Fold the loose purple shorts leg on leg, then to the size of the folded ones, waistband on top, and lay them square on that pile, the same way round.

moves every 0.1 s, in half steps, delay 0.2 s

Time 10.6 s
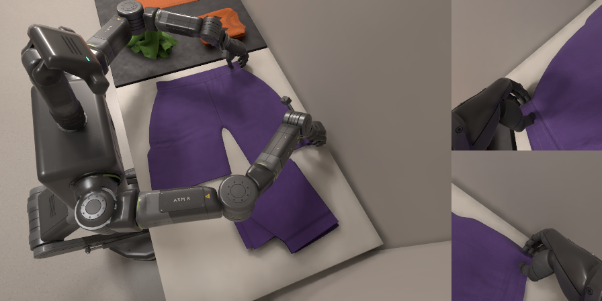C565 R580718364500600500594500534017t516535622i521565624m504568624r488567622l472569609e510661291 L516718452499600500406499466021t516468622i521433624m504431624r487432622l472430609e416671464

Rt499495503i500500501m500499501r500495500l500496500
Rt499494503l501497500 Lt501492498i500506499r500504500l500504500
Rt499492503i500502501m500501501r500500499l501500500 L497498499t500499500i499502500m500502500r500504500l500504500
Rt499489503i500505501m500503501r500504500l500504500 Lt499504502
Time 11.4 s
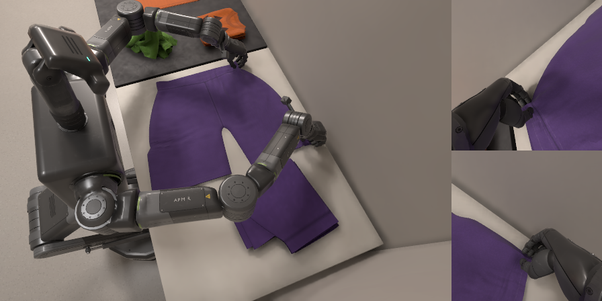C565 R580718364500600500594500534015t516535623i521564625m504565625r488565622l472567609e510661291 L516718452500600500406500466010t516462622i521438624m504437624r487440622l472438609e416671464

Rt499494501 Lt499504501r500499500l500499500
Rt499500501m500497500r500497500l500497500 Lr500497500l500496500
Rt500503500i500498499m500499500r500495500l500495500 Lt499505501r500495500l500495500
Rt501514497i499492498m500497499r500494500l500495500
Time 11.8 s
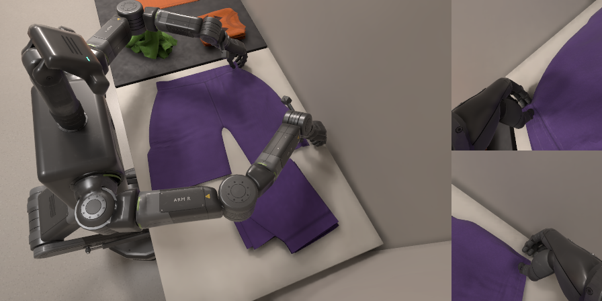C565 R580717364500600500594500534024t515528624i521566626m504566625r488566622l472568609e510661291 L516718452500600500406500466013t516465623i521437625m504437625r487441622l472439609e416671464

Rt500503499i500497499m500499500r500498500l500498500 Lt499504501
Rt501510497i500494499m500497499r500497500l500497500 Lt499501501i500501500m500502500r500501500l501501500
Rt499496502i500501501m500499501r500501500l500501500 Lt501492498i500505499m500503499r500505500l501505500
Rt500503500i500498500m500499500r500497500l500498500 Lt502479492i500512496m500507497r500506500
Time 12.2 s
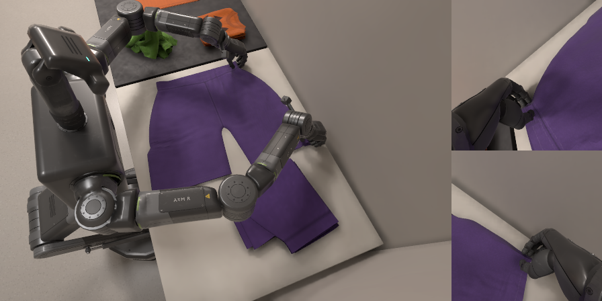C565 R580718364500600500594500534011t516536623i521560624m504563625r488561622l472563609e510661291 L516718452500600500406500466015t515467623i521437625m504437625r487436622l472435609e416671464

Rt501515494i499492497m500495498r500497500l500497500 Lt503471487i499516494m500509496l500504500
Rt503528487i499484494m500490496r500496500l500495500 Lt503475488i499514494r500503500l500503500
Lt503476488i499515494m500506498
Rt502522489 Lm500506498r500502500l500502500
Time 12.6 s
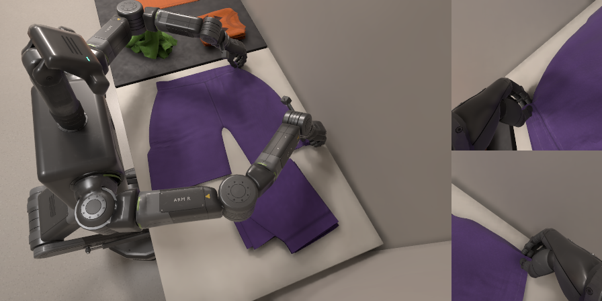C565 R580718364500600500594500534005t516540622i521557624m504561625r488559622l472561610e510661291 L516718452500600500406500466000t516457620i521442624m504442623r487442622l473439610e416671464

Rt503525486i500483493m501493497r500498500l500499500 Lt504476486i500517493m501507497r500502500l500502500
Rt503526486i500482493m501492497r500498500l500498500 Lt504476486i500518493m501508497r500502500l500502500
Rt503526485i499481492r500498500 Lt504475486i499519493r500502500l500502500
Rt502527485m500491497r500498500 Lm500508497
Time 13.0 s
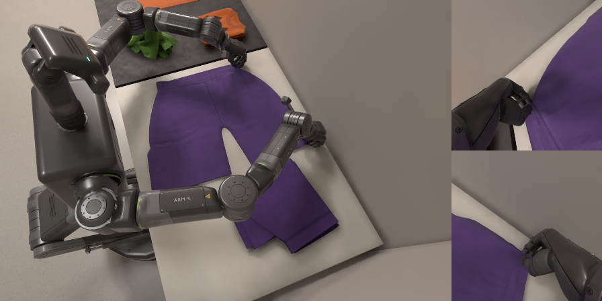C565 R580718364500600500594500534000t517544621i521558624m504558624r488556622l472558610e510661291 L516718452500600500406500466000t516455621i521441624m504443624r487444622l473442610e416671464

Ri498480492l500499500 Lt503474486i497519492m500509497r500502500l500502500
Lt503473485i498520492
Rt503528484m500491496r500499500l500499500 Lt504473485r500502500l500502500
Rm501491496r500498500l500498500 Li502521491m501509496
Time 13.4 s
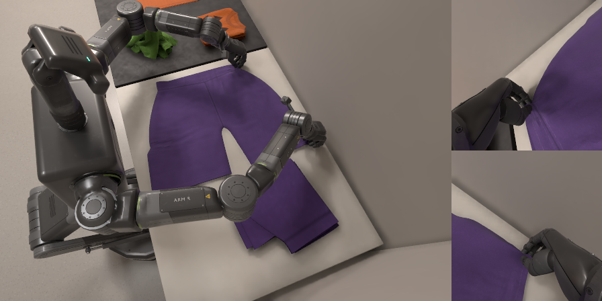C565 R580718364500600500594500534000t518545621i525557625m504557624r488554622l472556610e510661291 L516718452500600500406500466000t515455621i519441625m504445624r487446622l472445610e416671464

Rt503524486 Lt506472484i503521491
Ri491485493m501490496 Lr500501500
Rt503523487r500499500
Ri491484493l501499500
Ri493482492m501489496r500499500 Li502522491
